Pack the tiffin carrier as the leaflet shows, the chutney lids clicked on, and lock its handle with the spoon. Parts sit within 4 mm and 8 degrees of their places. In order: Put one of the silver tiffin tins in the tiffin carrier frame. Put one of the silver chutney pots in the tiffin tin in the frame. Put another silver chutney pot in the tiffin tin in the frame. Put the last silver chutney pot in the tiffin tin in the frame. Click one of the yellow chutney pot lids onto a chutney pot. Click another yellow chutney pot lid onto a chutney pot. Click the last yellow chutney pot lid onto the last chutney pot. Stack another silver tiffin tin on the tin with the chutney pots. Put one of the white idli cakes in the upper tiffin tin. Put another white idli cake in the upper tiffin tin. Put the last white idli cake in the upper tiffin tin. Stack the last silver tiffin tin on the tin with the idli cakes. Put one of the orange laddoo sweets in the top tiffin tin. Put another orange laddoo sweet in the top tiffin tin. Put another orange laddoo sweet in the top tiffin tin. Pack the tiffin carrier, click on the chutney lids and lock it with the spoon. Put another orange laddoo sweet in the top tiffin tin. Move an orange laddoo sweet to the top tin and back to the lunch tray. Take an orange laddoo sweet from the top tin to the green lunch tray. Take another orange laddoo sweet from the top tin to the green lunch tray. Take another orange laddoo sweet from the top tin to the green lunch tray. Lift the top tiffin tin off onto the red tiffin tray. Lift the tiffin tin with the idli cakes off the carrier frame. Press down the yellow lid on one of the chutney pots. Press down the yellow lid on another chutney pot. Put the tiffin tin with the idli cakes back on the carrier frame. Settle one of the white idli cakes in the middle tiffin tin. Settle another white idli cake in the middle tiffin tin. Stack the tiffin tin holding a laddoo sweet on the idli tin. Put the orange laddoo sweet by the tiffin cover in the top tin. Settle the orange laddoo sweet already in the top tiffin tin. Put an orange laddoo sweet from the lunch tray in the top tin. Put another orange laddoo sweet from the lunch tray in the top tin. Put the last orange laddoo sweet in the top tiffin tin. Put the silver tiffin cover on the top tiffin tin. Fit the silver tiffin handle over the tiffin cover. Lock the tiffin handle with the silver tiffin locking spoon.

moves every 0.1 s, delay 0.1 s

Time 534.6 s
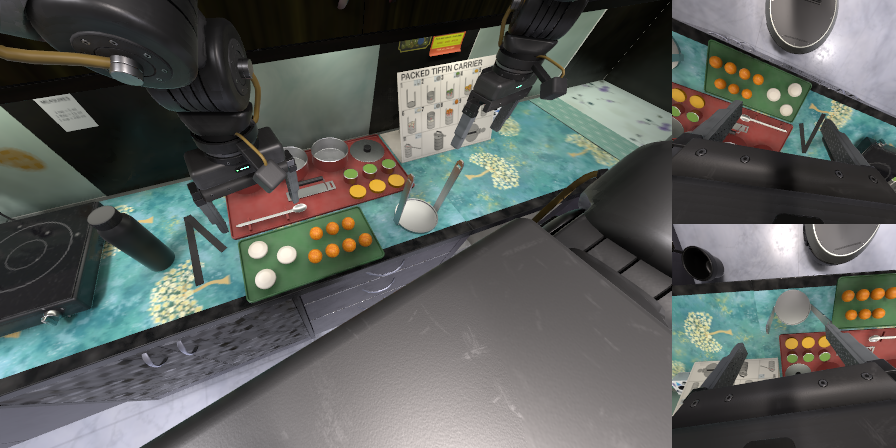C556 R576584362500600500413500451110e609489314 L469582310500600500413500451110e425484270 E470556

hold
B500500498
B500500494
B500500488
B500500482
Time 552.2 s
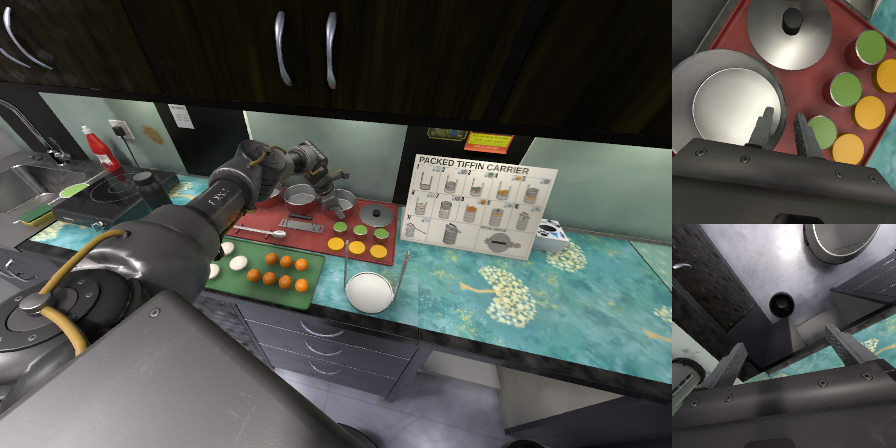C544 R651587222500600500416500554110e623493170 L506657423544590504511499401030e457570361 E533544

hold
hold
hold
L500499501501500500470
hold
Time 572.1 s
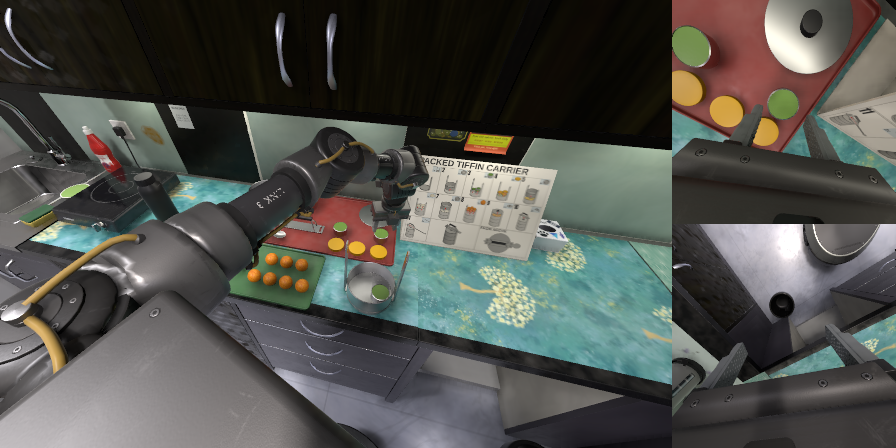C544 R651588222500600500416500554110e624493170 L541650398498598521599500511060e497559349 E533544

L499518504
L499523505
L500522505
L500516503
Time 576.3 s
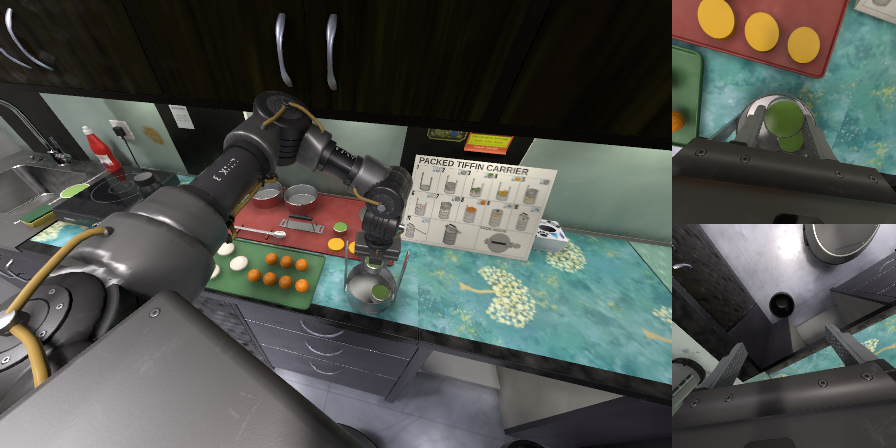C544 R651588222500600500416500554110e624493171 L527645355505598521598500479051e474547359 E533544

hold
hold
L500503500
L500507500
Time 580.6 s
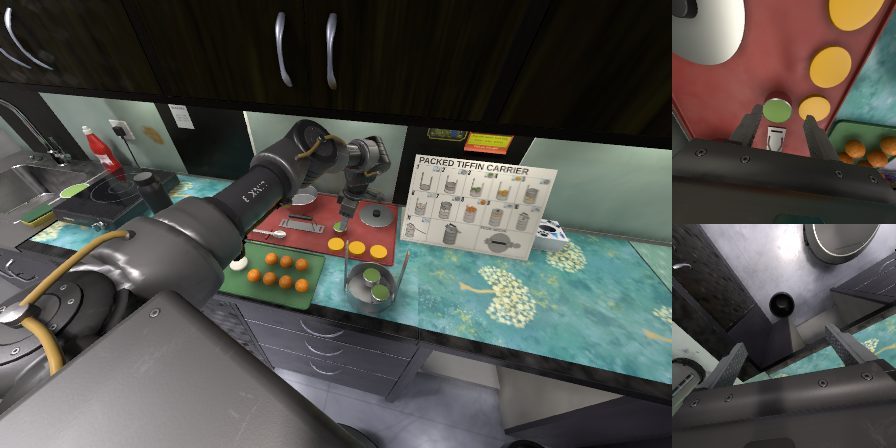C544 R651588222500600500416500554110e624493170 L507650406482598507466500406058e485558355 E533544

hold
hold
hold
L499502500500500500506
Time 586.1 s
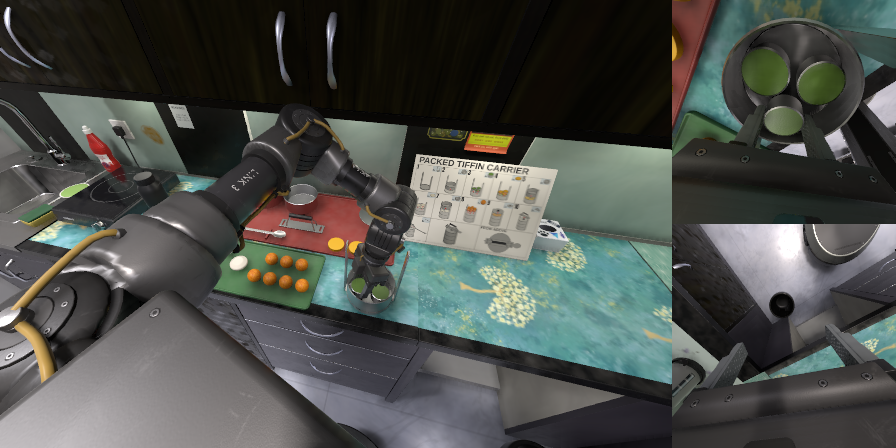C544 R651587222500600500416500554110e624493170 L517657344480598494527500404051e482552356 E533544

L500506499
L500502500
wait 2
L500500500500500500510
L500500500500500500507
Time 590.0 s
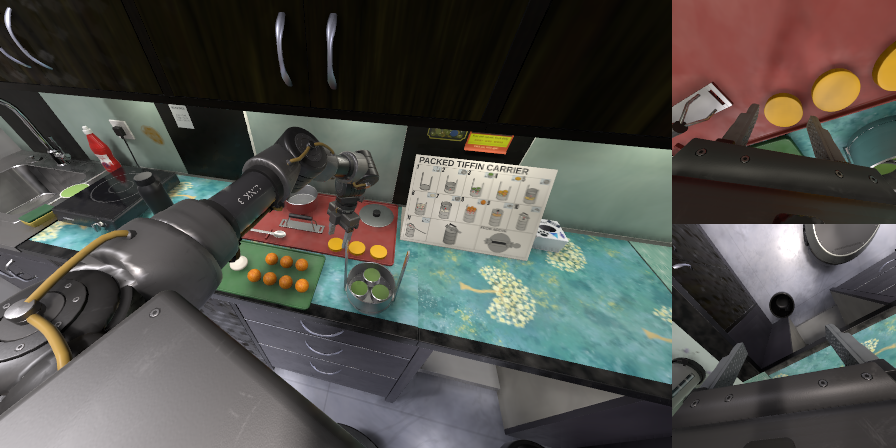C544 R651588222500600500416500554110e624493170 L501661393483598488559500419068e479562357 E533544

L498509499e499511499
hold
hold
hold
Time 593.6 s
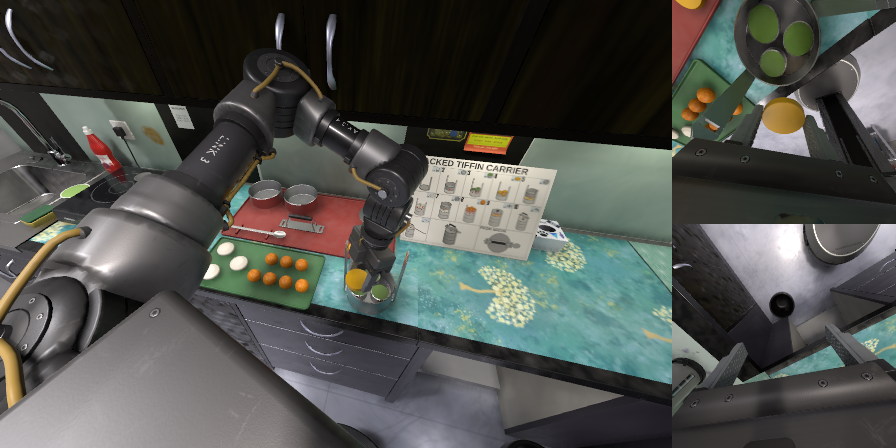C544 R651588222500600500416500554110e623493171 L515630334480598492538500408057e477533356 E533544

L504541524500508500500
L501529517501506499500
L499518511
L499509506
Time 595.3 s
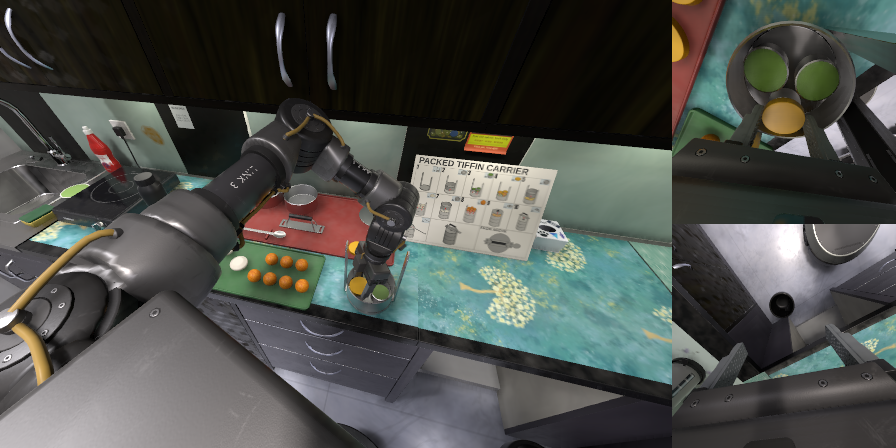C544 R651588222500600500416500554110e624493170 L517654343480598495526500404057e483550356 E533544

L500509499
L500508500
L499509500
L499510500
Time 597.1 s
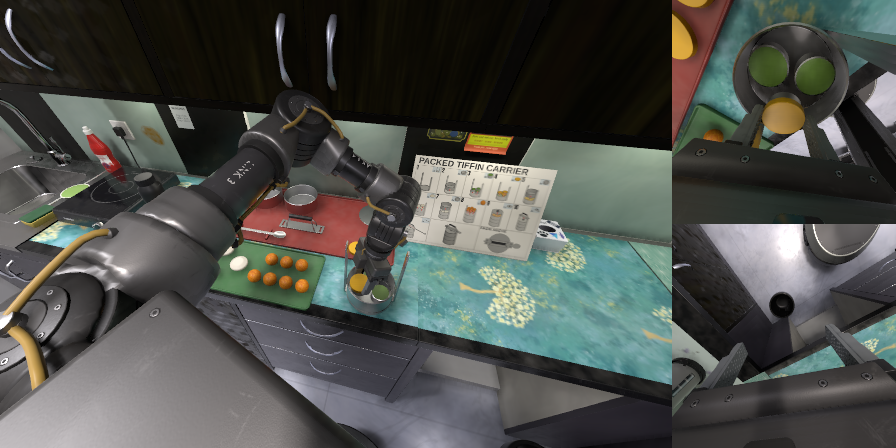C544 R651588222500600500416500554110e624493170 L517650344480598495526500404057e482546356 E533544

L499499499
hold
hold
hold
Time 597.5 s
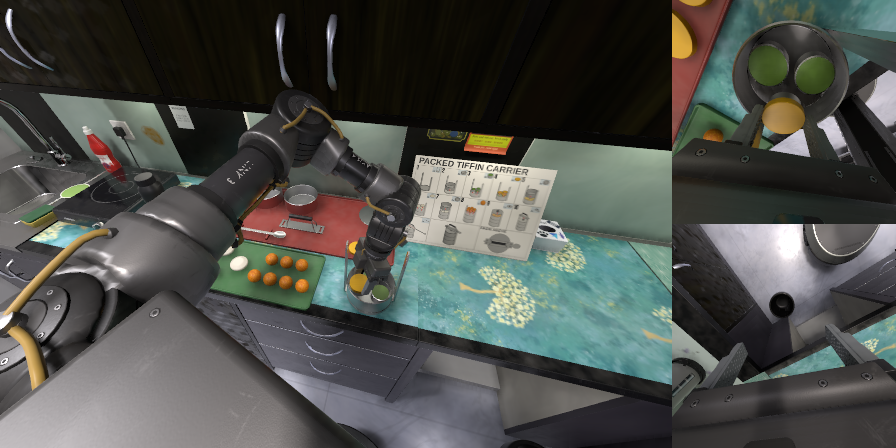C544 R651588222500600500416500554110e624493170 L517650343480598495526500404057e482546356 E533544

L500502500
L500504500
L500509500
L500513500
L500515500
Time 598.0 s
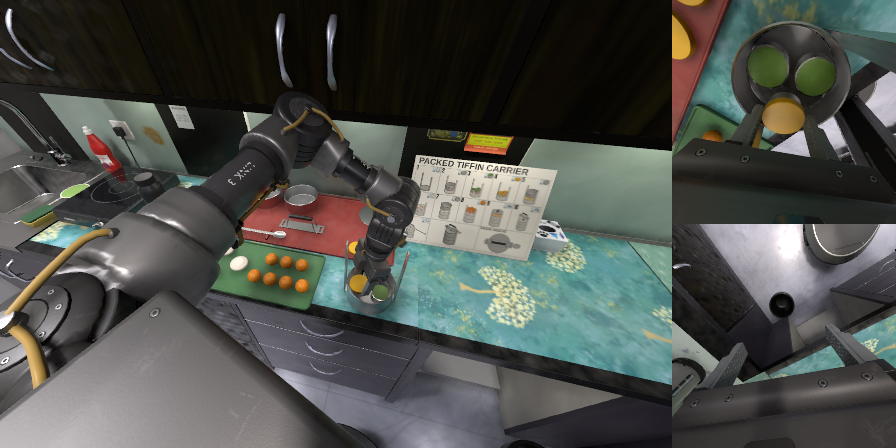C544 R651588222500600500416500554110e624493171 L517651344480598495526500404057e482548356 E533544

L500513500
L500509500
L500504500
hold
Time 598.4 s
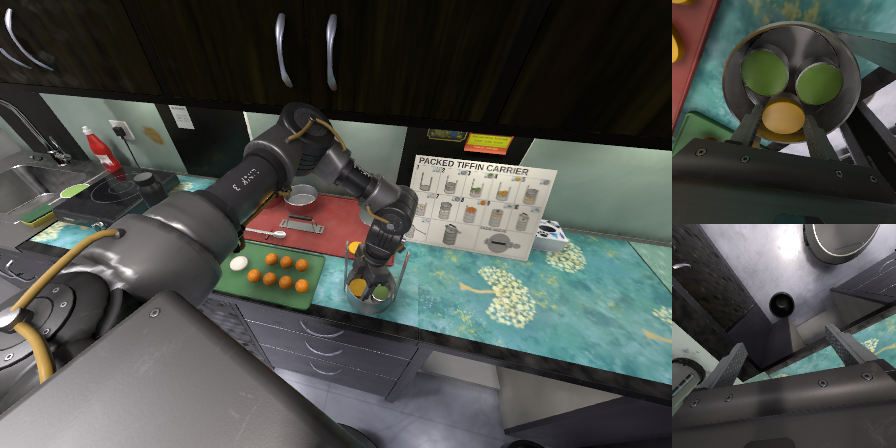C544 R651588222500600500416500554110e624493170 L517656343480598495526500404057e483551356 E533544

L500500499
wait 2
L500500500
L500500500500500500510
L500500500500500500505
hold
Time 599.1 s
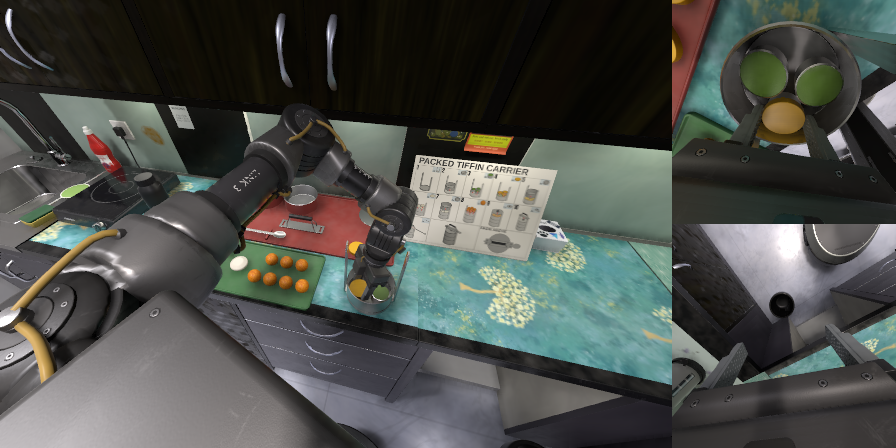C544 R651588222500600500416500554110e624493170 L517657343480598495526500404057e483552356 E533544

hold
L500499500
L499496500
L500488500
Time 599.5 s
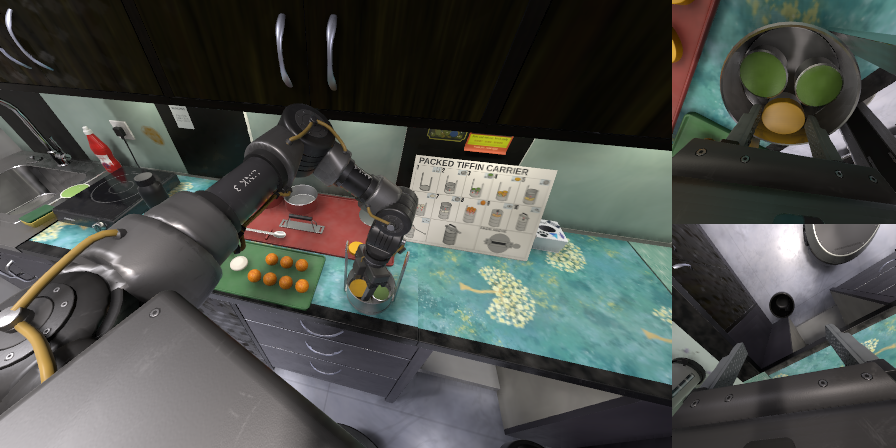C544 R651588222500600500416500554110e624493170 L517657343480598495526500404062e483552356 E533544

L500478500
L502474506500498500500
L505477516500495500500
L507484529500491499500
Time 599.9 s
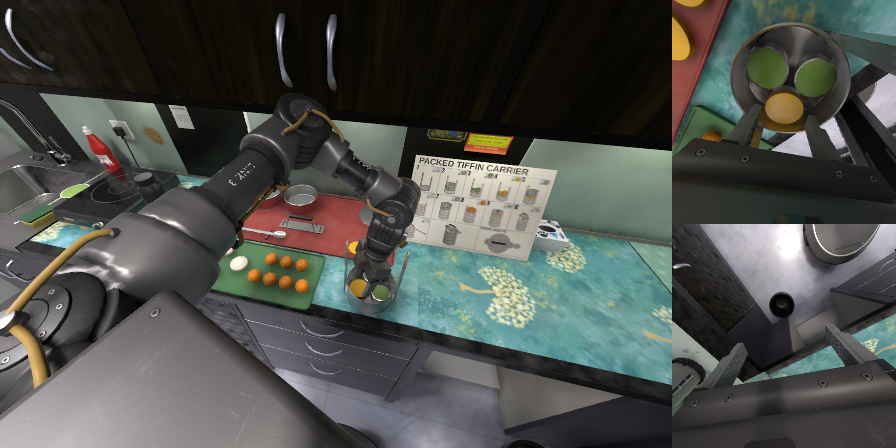C544 R651588222500600500416500554110e624493170 L517650344480598495527500404062e482547356 E533544

L507492542501487498500
L500498552502483496500
L492502555503481494500
L488506555504480492500
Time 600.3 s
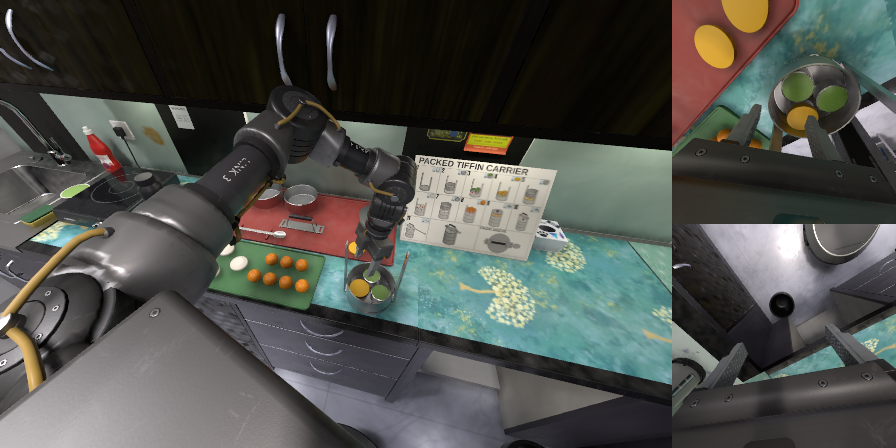C544 R651588222500600500416500554110e624493170 L520646358483598493542500409062e479545357 E533544

L491511555505480492500
L497515549506482493500
L502518541506484494500
L505515528505489495500
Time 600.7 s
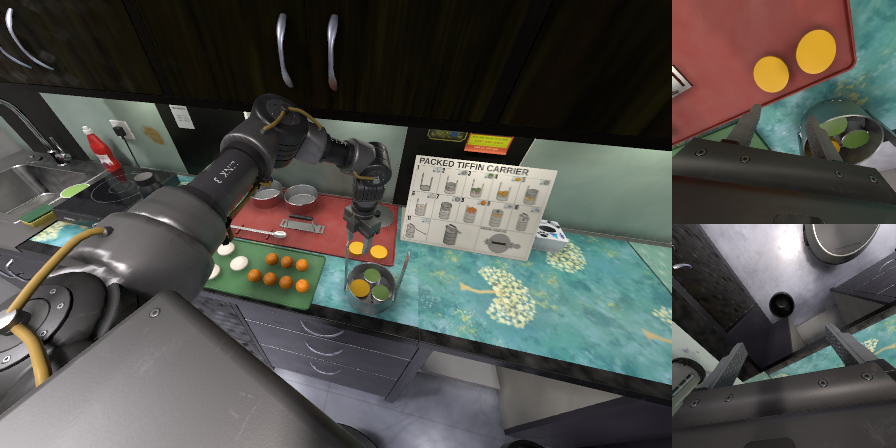C544 R651588222500600500416500554110e624493170 L517649379495600495564500423062e472550360 E533544

L503511517504493497500
L502505507502497498500
L500502502
hold
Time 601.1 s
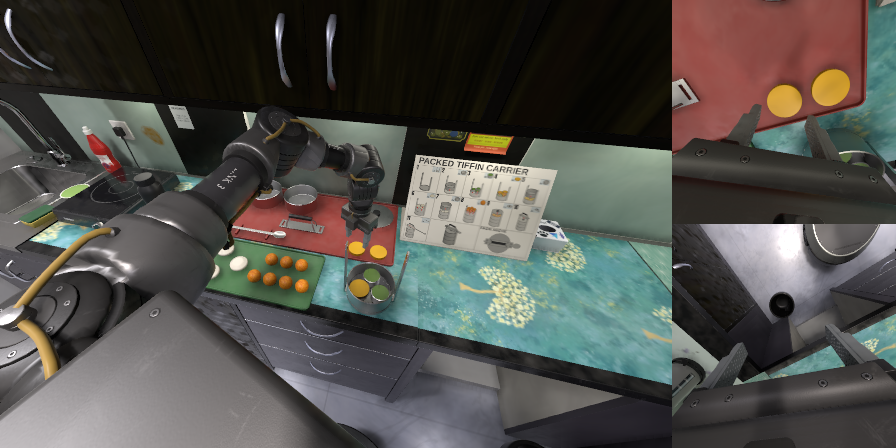C544 R651588222500600500416500554110e624493170 L517654387499600499572500431062e471554360 E533544

L500500500
hold
L500500500501500500505
L500502500
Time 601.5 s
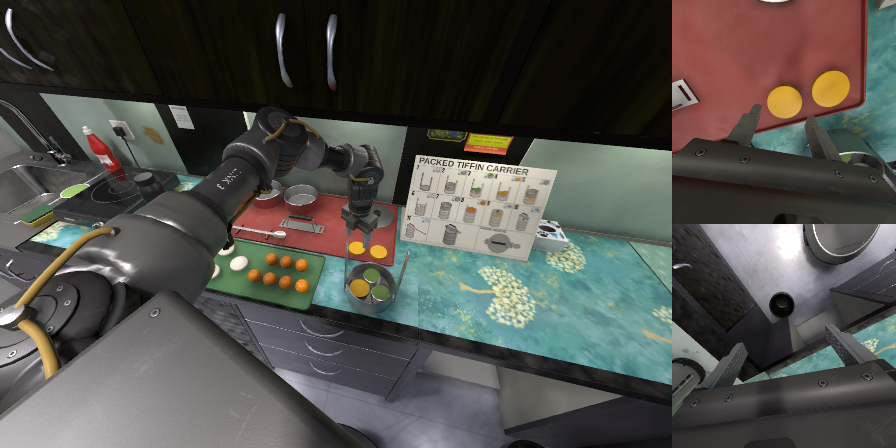C544 R651588222500600500416500554110e624493170 L517654387500600500572500431062e471554360 E533544

L500505500
L500513500e506505500
L500520500e507510499
L500524500
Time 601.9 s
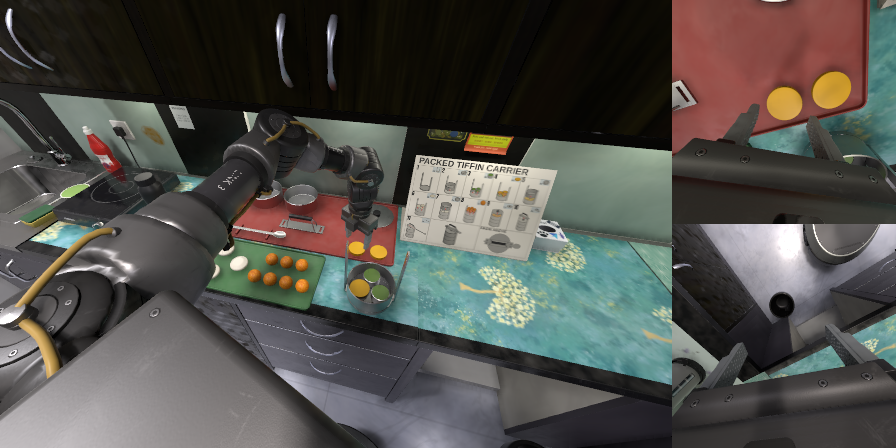C544 R651588222500600500416500554110e624493171 L518656387500600501572500431067e471555360 E533544

L500522499
L500515500
L499509500
hold
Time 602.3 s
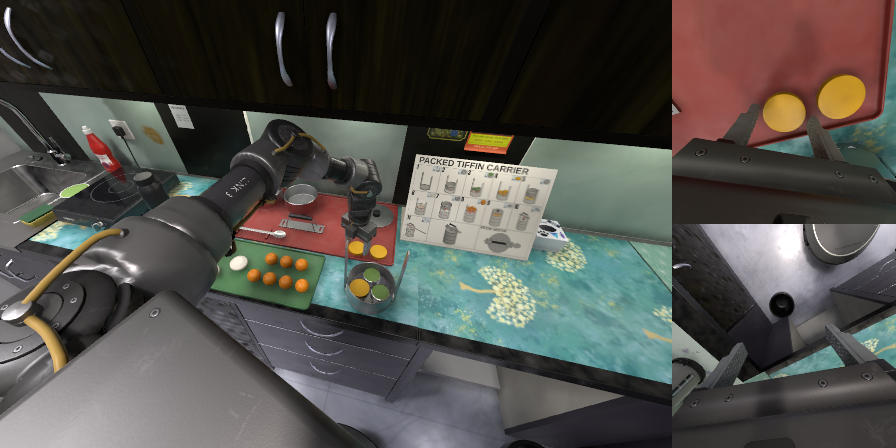C544 R651588222500600500416500554110e623493170 L518664387500600500572500431067e473560359 E533544

L500501500
hold
hold
L500500500500500500480
hold
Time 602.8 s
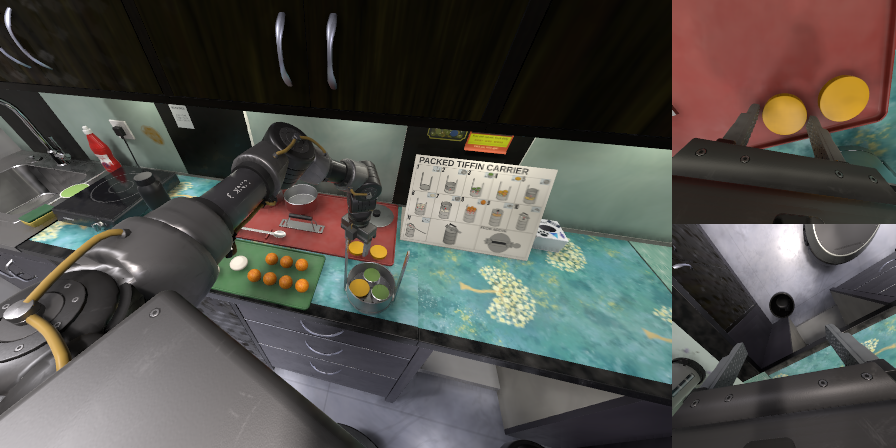C544 R651588222500600500416500554110e624493170 L518665387500600500572500431067e473561359 E533544

hold
hold
L500499499
L500496499
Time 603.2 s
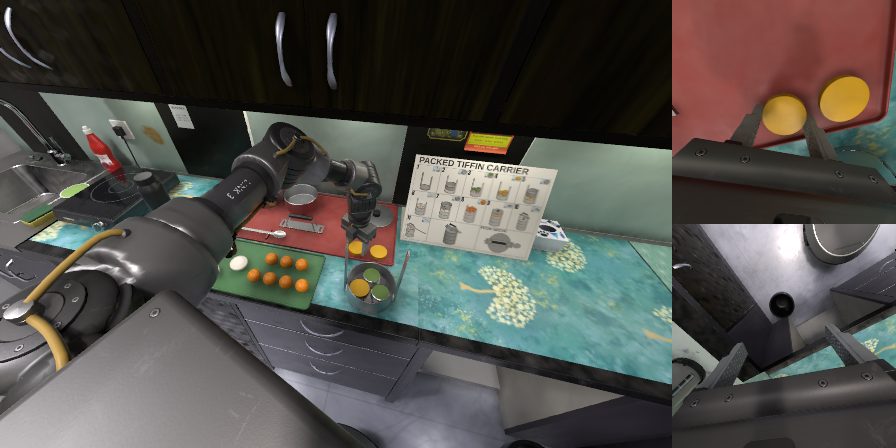C544 R651588222500600500416500554110e624493170 L518665387500600500572500431056e474561359 E533544

L500489499500499500500
L500481497500498500500
L502474489500493500500
L506471477499487500500
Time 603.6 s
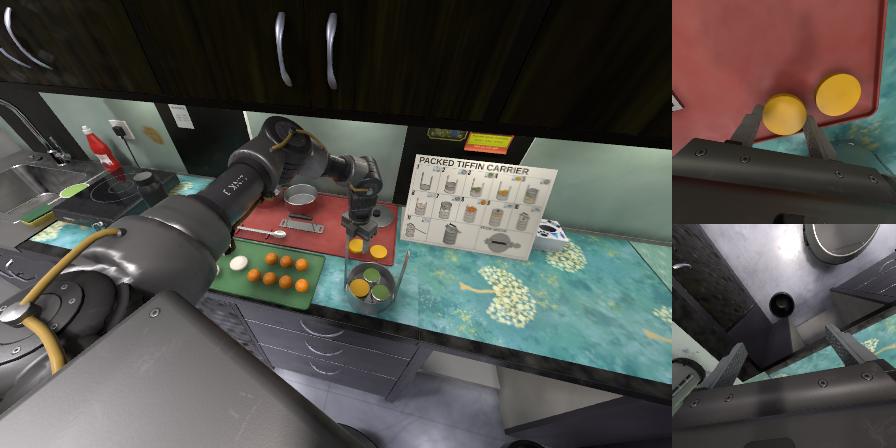C544 R651588222500600500416500554110e624493170 L518660386500600501574500432056e472558359 E533544

L511469466499482500500
L514470459499480500500
L516475455500479500500
L514487452500479501500
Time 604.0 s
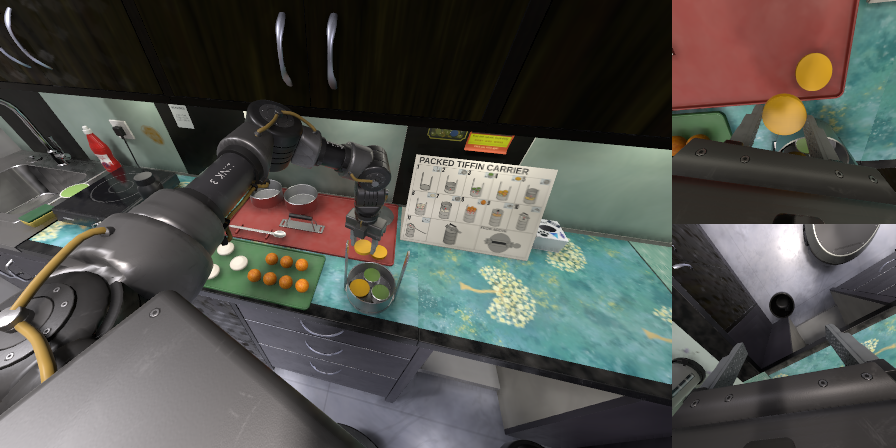C544 R651588222500600500416500554110e624493170 L522648373501600500587500451056e469551360 E533544

L512497453499481501500
L508504459499484500500
L505506471499489500500
L502505483500493500500
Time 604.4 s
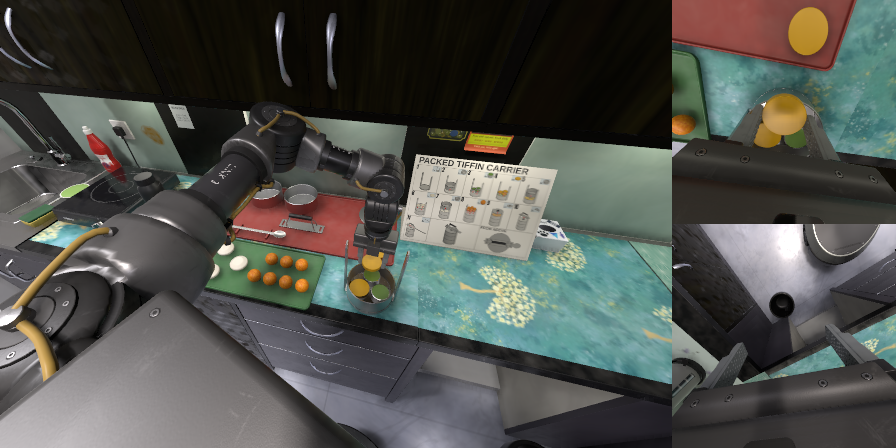C544 R651588222500600500416500554110e623493171 L526647357500600500596500474056e471552360 E533544

L501503492
hold
hold
L500500500
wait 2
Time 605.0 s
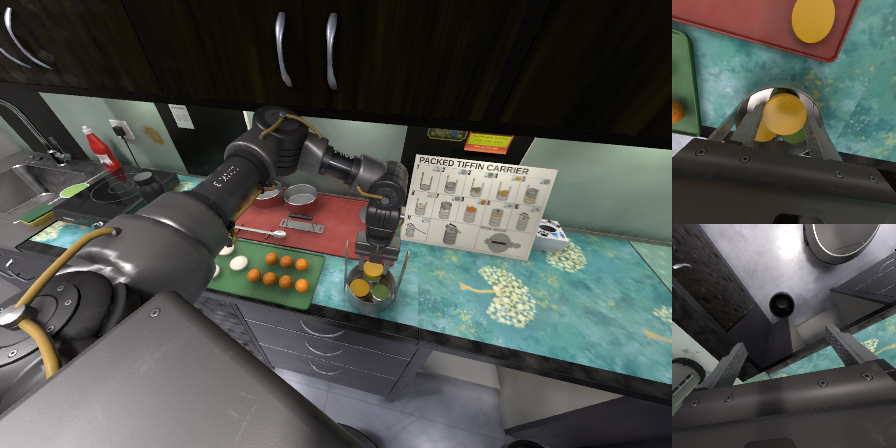C544 R651588222500600500416500554110e624493170 L527648354500600500597500478056e472553360 E533544

L500503500
L500506500
L500511501
L500514502
L500515501
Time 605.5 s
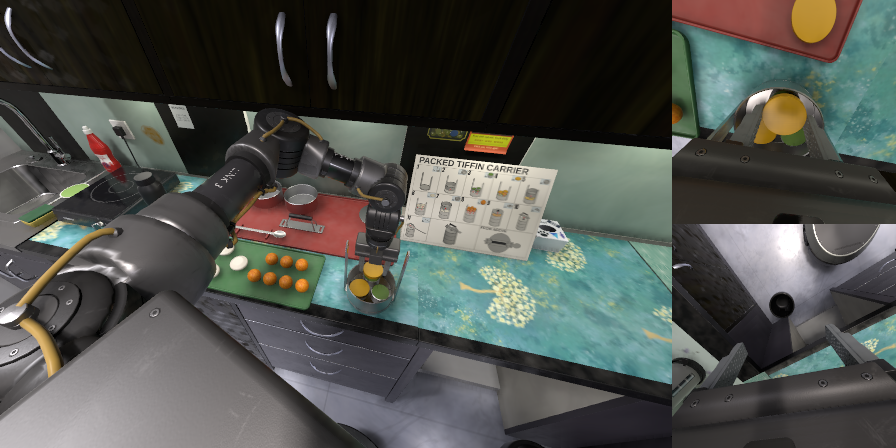C544 R651588222500600500416500554110e624493170 L527650354500600500597500477056e472555360 E533544

L500513501
L500510500
L500509500
L500508500e502501499
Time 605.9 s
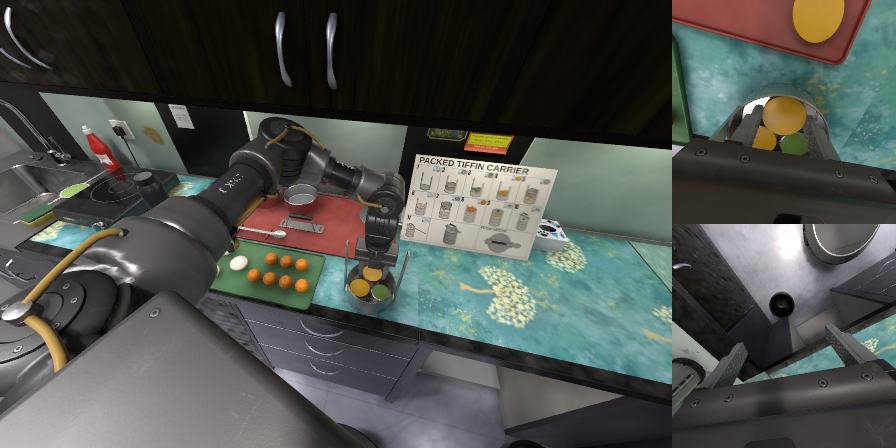C544 R651588222500600500416500554110e624493170 L527655354500600500597500477056e473558359 E533544

L500509500e502503499
L499509500
L499510500
hold
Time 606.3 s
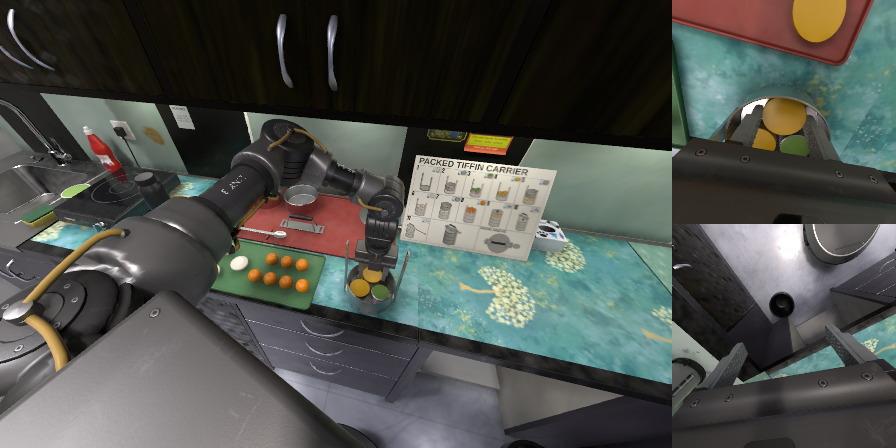C544 R651588222500600500416500554110e624493171 L527657355500600501597500477056e474559360 E533544

hold
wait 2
L500507500
L500503500
L500496500
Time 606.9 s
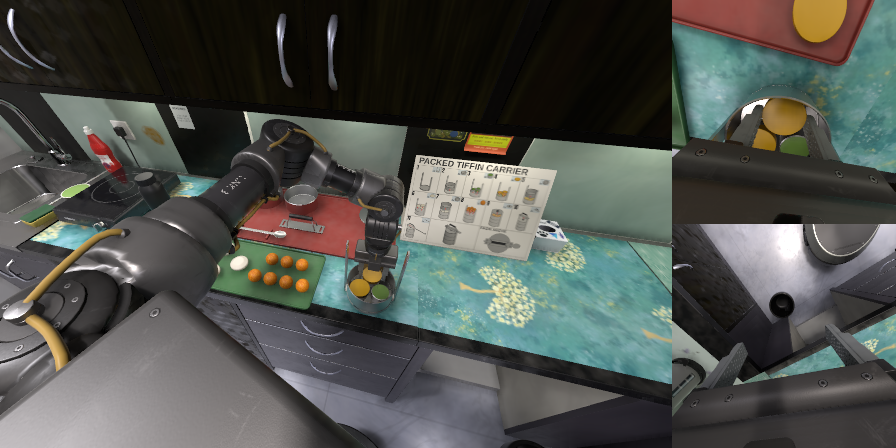C544 R651588222500600500416500554110e624493171 L527657355500600501597500477056e474559360 E533544

L500487500
L500479500
L499477499
L499483499
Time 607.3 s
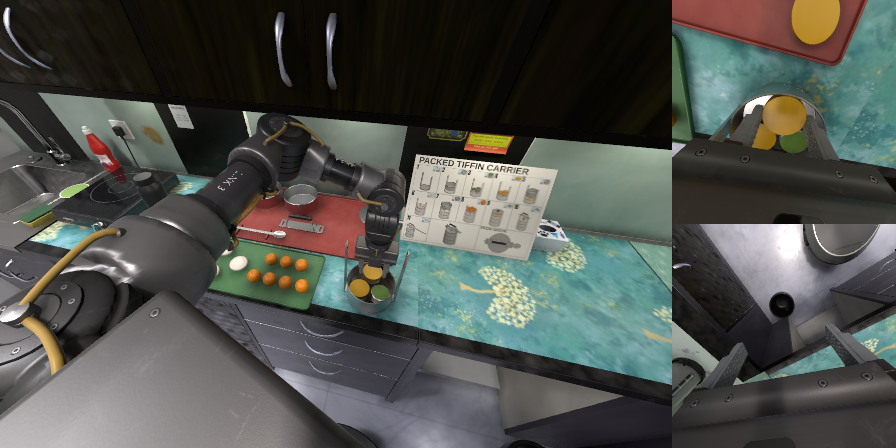C544 R651588222500600500416500554110e624493170 L527652354500600500597500477056e473556359 E533544

L500489500
hold
hold
hold
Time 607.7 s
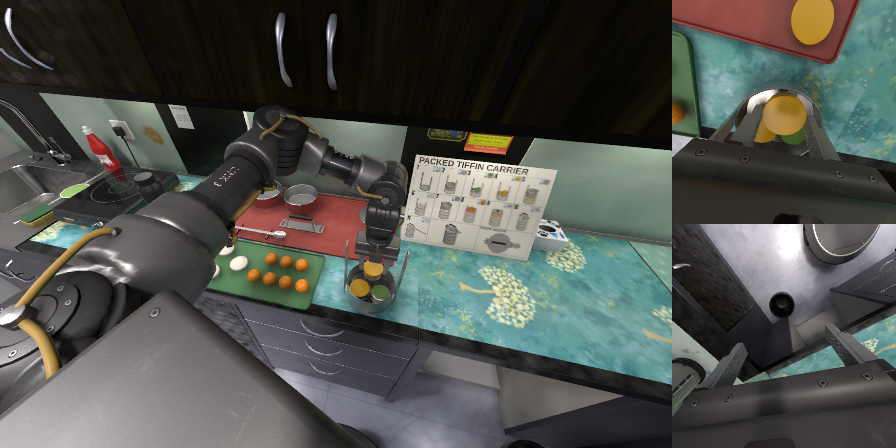C544 R651588222500600500416500554110e624493170 L527648354500600500597500477056e472553360 E533544

hold
L500502500
L500505500
L500512500
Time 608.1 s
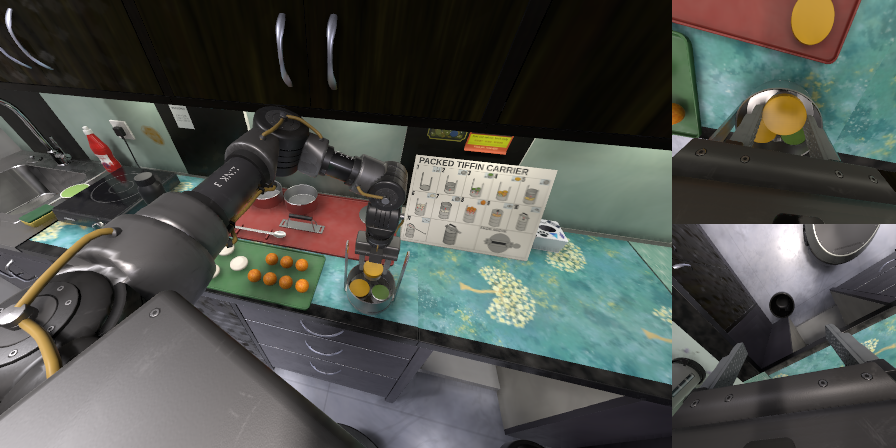C544 R651588222500600500416500554110e624493171 L527649354500600500597500477056e472554360 E533544

L499516499
L499517499
L500514500
L500510500
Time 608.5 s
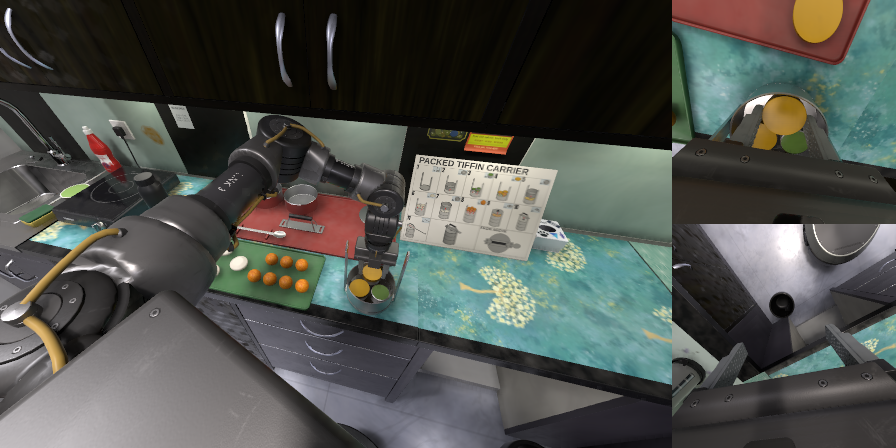C544 R651588222500600500416500554110e624493170 L527655354500600500597500478056e473557359 E533544

L500506500
hold
hold
hold
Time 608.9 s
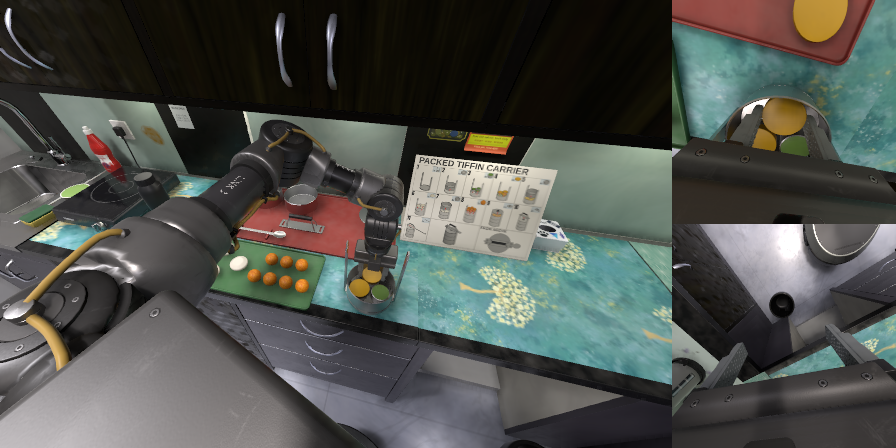C544 R651588222500600500416500554110e624493170 L527657354500600500597500477056e473559359 E533544

L500500500500500500510
L500500500500500500506
hold
hold
hold
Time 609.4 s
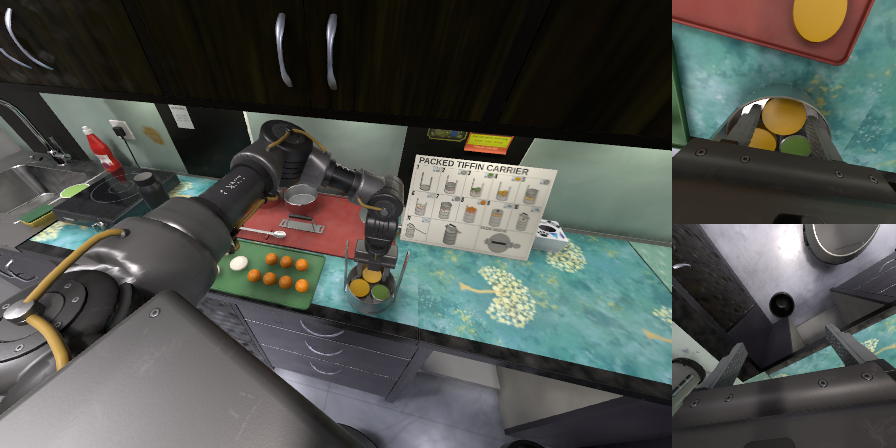C544 R651588222500600500416500554110e624493170 L527657354500600500597500477062e473559359 E533544

L500497500
L500492500
L500481500
L500473502499498500500
L502475512497493500500
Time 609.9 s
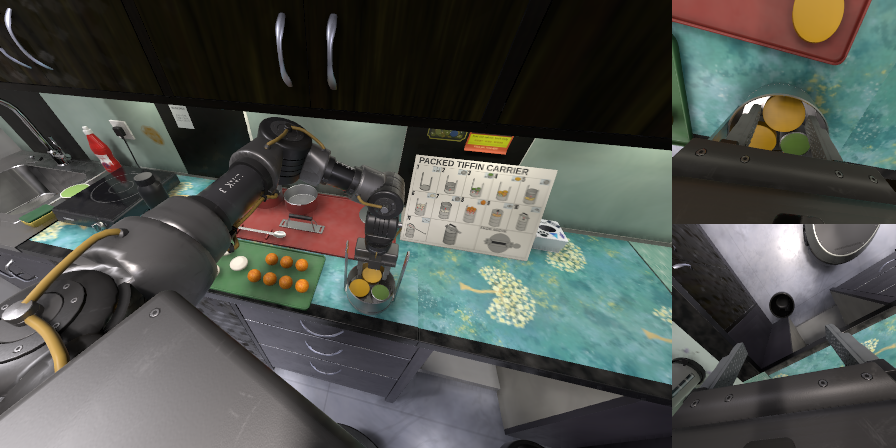C544 R651588222500600500416500554110e624493170 L527654354500600500597500478062e473558359 E533544

L504486523494487501500e502492499
L507498536491480501500e509500499
L510505545488474501500
L511510548488471500500
